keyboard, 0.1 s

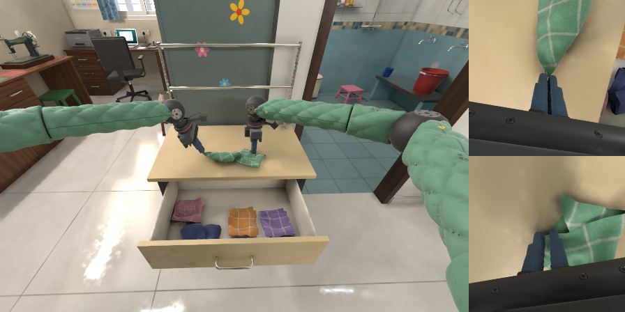R 91 548 704, 1 99 -12, 3 -12 -99, 10. L -143 506 657, 39 92 10, 4 10 -99, 2. Base. Head 0 39. Camera 1363, 0 64 77, 100 0 0

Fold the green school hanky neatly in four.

R> w1 x3 L> z3
